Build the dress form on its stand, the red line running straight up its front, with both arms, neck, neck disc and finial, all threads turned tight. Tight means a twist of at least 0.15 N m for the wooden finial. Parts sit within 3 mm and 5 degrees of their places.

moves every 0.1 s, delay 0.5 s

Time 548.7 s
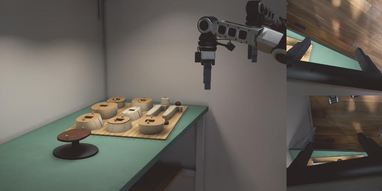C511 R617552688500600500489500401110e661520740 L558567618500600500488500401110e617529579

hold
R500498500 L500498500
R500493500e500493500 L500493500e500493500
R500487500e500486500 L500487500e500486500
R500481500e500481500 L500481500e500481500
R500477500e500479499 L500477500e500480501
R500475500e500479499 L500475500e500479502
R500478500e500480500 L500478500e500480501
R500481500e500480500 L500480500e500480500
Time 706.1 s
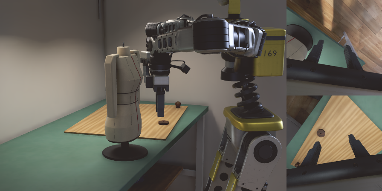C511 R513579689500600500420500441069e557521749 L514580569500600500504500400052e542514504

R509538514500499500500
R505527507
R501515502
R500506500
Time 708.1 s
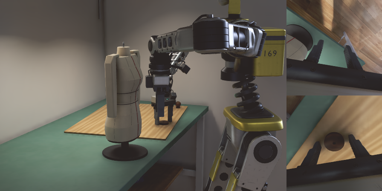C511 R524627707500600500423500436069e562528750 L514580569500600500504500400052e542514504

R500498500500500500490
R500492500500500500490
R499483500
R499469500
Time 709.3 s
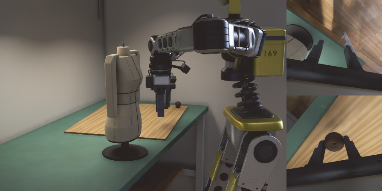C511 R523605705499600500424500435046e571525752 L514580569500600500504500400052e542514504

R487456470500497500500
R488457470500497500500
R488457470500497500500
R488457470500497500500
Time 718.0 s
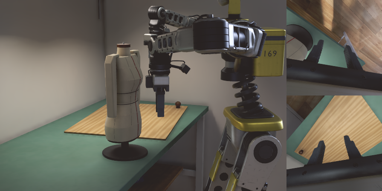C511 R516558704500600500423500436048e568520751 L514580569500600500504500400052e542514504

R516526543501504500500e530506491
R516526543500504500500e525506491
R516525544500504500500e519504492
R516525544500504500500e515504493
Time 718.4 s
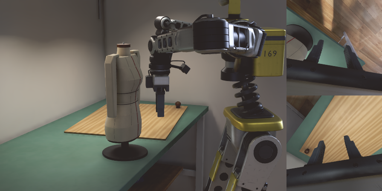C511 R524570723500600500419500441048e589529751 L514580569500600500504500400052e542514504

R516525544501504500500e510503495
R515525544501504500500e506502497
R516525543501504500500e503503498
R516525543501504500500e501503499
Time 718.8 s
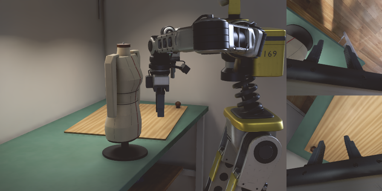C511 R532583745500600499415500447048e605533746 L514580569500600500504500400052e542514504

R515526542500504500500e495502502
R513526538500503500500e492503503
R510524531501502501500
R506519518501502501500
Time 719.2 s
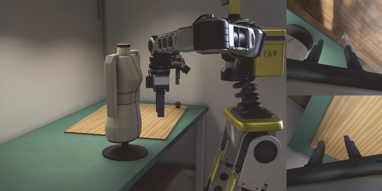C511 R539594765500600500412500452048e608534744 L514580569500600500504500400052e542514504

R502512508
R500506503
hold
hold
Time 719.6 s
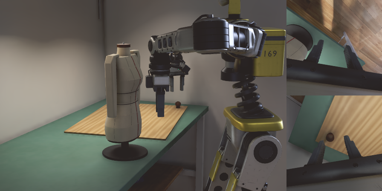C511 R546606782500600500410500457048e605536745 L514580569500600500504500400052e542514504

R500499499
hold
R500503500
R500510500
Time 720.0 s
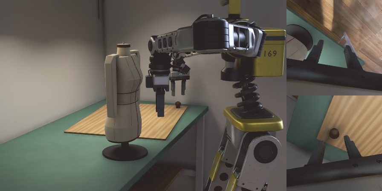C511 R547610786500600500409500458048e604536746 L514580569500600500504500400052e542514504

R499517500
R499523500e492506502
R500525500e491508502
R500520500e494504501
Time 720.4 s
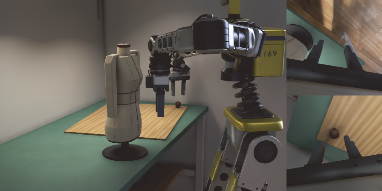C511 R547610786500600500409500458048e604536746 L514580569500600500504500400052e542514504

R500513500500500500500e495503501
R500507500
R500503500
hold
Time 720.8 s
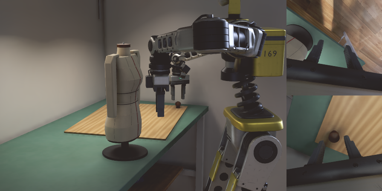C511 R547619786500600500409500458048e601538746 L514580569500600500504500400052e542514504

hold
R500500500500500500460
R500500500500500500460
R500500500500500500460
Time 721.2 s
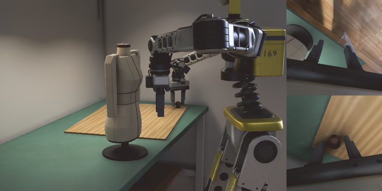C511 R547624786500600500409500458048e600539747 L514580569500600500504500400052e542514504

R500500500500500500490
R500497500500500500490
R500489500500500500490
R500478500
R500464499e512494497
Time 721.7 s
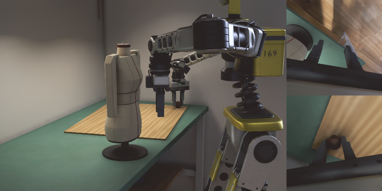C511 R547624786500600500409500458029e599539747 L514580569500600500504500400052e542514504

R499456495500498500500e514494496
R496456486500495500500e512493497
R491461476500492499500e510493497
R487468464499489499500e506496498
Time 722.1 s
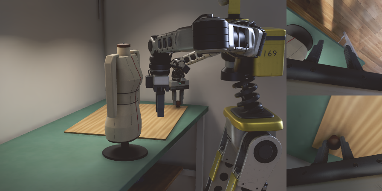C511 R547620786500600500409500458029e601537746 L514580569500600500504500400052e542514504

R484473457499487500500e506496498
R483474454500486500500e501497500
R483474454499486500500e497496502
R483474454499486500500e491497504
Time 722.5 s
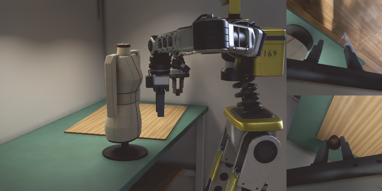C511 R546604783500600501411500455029e606535745 L514580569500600500504500400052e542514504

R483475454499485500500e489499505
R483475454500485500500e483497507
R483475454499486500500e478496508
R483474454499486500500e472494509
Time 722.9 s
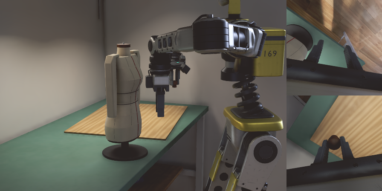C511 R539591765500600501421501439029e608533744 L514580569500600500504500400052e542514504

R482474455499486500500e467491510
R483475455500486500500e462490509
R483474454500486500500e459488508
R483474454499486500500e454484505
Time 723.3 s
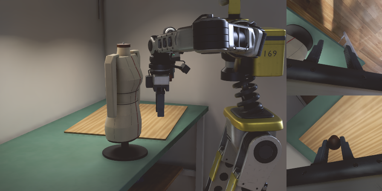C511 R531578743500600501438501421029e601531747 L514580569500600500504500400052e542514504

R483475455499486500500e451482502
R483475455500485500500
R483474454500485500500
R483474454499486500500
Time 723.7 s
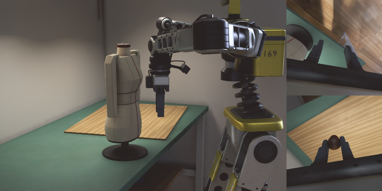C511 R523567722500600501457501410029e585527751 L514580569500600500504500400052e542514504

R483474455499486500500
R483474455499486500500
R483475454499486500500
R483475454500486500500e459473469
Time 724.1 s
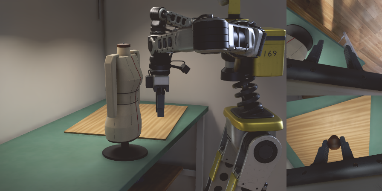C511 R516555702500600501478501402029e562517750 L514580569500600500504500400052e542514504

R483474455500486500500e463473465
R483474455500485500500e467476463
R483475454499485501500
R483477453499486501500
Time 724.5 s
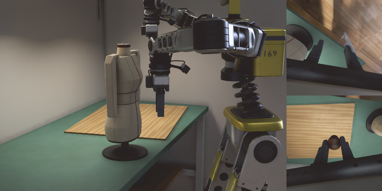C511 R509545685500600500497500400029e545509744 L514580569500600500504500400052e542514504

R483479453500486500500e480476455
R482480452500486500500e485475453
R482482452500486501500e486483452
R482488451500486501500e486491450
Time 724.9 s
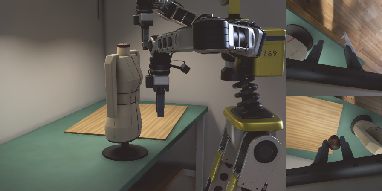C511 R501532662500600501522500402029e525496724 L514580569500600500504500400052e542514504

R482493451499486500500e487496450
R482498453499487500500e490499452
R485502460499489501500
R490505474500492501500
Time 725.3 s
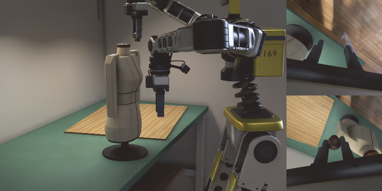C511 R493523641501600501542500409029e517487702 L514580569500600500504500400052e542514504

R494505487
R497503496
R499501499499500500500
R500500500
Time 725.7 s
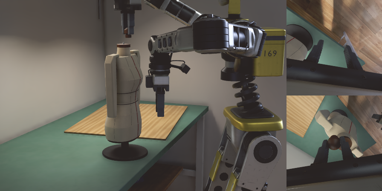C511 R485520620501600500560500420029e512486681 L514580569500600500504500400052e542514504

hold
hold
R501501501
R501502501
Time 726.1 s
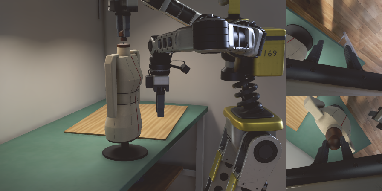C511 R483522614500600500564500423029e511487677 L514580569500600500504500400052e542514504

R500503501
R500503500
R500502499
R500501499
R500501500
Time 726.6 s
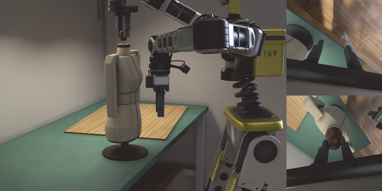C511 R483522614500600500564500423029e511487678 L514580569500600500504500400052e542514504

hold
R501501501
R500501501
hold
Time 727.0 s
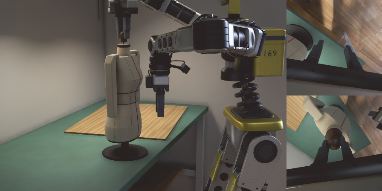C511 R483523614500600500564500423029e511487678 L514580569500600500504500400052e542514504

R499502501
R500503500
R500504500
hold
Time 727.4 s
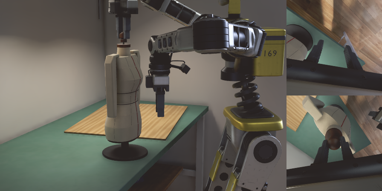C511 R483523614500600500564500423029e511487678 L514580569500600500504500400052e542514504

hold
R500501500500515500500
R500502500500532500500
R500502500500544500500
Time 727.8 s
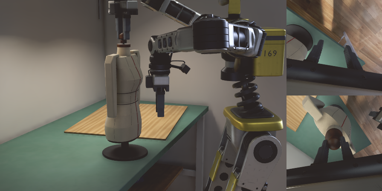C511 R483524614500600500564500423029e511488678 L514580569500600500504500400052e542514504

R500502500500552500500e506490500
R500502500500556500500
R500502500500556500500
R500502500500556500500
R501502500500557500500
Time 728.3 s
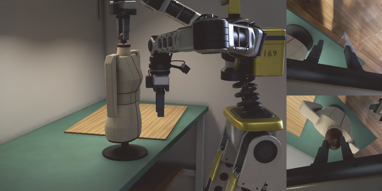C511 R483524615500600500537500407029e512486679 L514580569500600500504500400052e542514504

R501502500501557500500e508488498
R500502500501557500500
R500502500500557500500
R500502499500556500500
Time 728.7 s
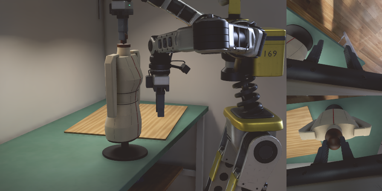C511 R483524615500600500457500410029e514482679 L514580569500600500504500400052e542514504

R500502499500556500500e509488495
R500502499500557500500
R500502499500557500500
R500502499500556500500
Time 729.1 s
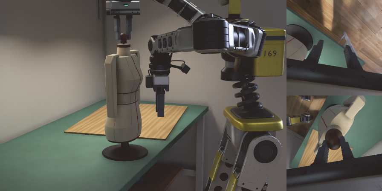C511 R483524615500600500407500464029e517478678 L514580569500600500504500400052e542514504

R500502499500556500500e511488492
R500502500500556500500
R500502500501557500500
R500502500500557499500
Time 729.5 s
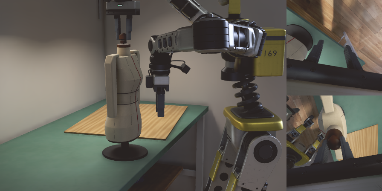C511 R483524615500600500417500555029e521473676 L514580569500600500504500400052e542514504

R499502500500556499500
R499502500500556500500
R500502500501557500500e504498496
R500502500501555500500e498502500
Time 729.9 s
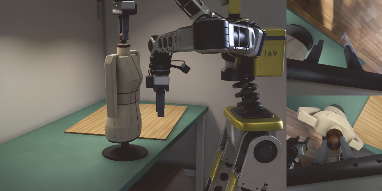C511 R483524615499600499486501599029e526468673 L514580569500600500504500400052e542514504

R499502501500548499500e498501500
R500502501500539500500
R500502501500522500500
hold
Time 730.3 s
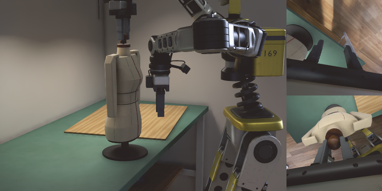C511 R483524614500600499557501582029e529465670 L514580569500600500504500400052e542514504

hold
R500502500501501500500
hold
hold
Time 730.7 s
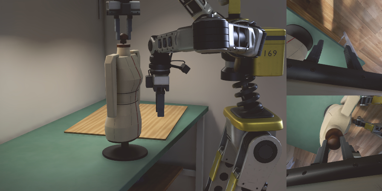C511 R483524614499600500598501521029e530465670 L514580569500600500504500400052e542514504

R500500500
hold
hold
hold
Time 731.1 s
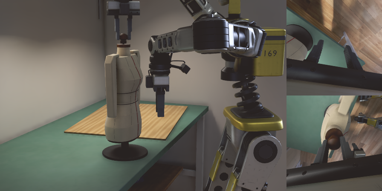C511 R483524614499600500598501518029e530465669 L514580569500600500504500400052e542514504

R500500500500500500516
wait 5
R500500500500499500500
R500500501500487500500
R500500501500471500500
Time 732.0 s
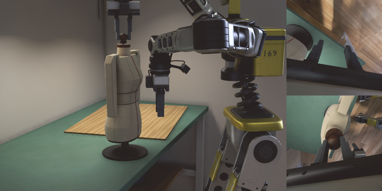C511 R483524614500600500598500518029e530465669 L514580569500600500504500400052e542514504

R500500501500457499500
R500500501500448499500
R500500500500444500500
R500500500500443500500
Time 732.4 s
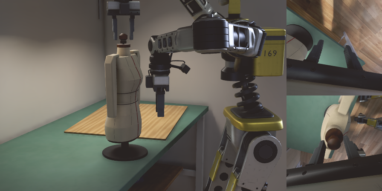C511 R483524614500600500598500521045e530465669 L514580569500600500504500400052e542514504

R500500500499442500500e491509506
R499500500499442500500
R500500500500442500500
R500500500500442500500
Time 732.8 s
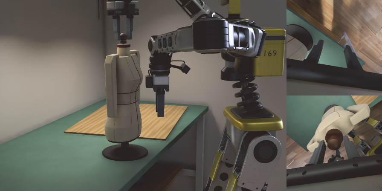C511 R483524615500600500554500584045e524469674 L514580569500600500504500400052e542514504

R500500500500443500500
R500500500500443500500
R500500500500442500500e493508502
R500500500500442500500
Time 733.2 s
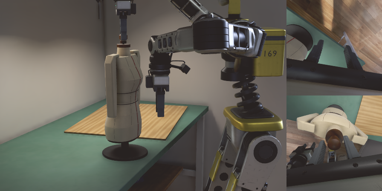C511 R483524615500600500469500595045e520474676 L514580569500600500504500400052e542514504

R501500500500442500500
R500500500500442500500
R500500500500443500500
R500501500500443500500e495508500
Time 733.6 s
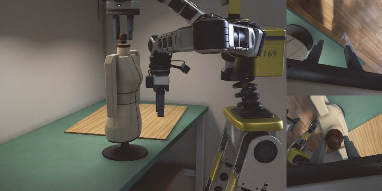C511 R483524615500600500407500537045e516479678 L514580569500600500504500400052e542514504

R500501500500442500500
R500500500500442500500
R500500500500442500500
R500500500501443500500e497506498
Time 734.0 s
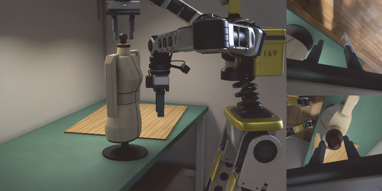C511 R483524615500600500408500462045e514483679 L514580569500600500504500400052e542514504

R500500499500449500500e501498499
R500500500500458500460
R500500500500474500460
R500500500500490500460
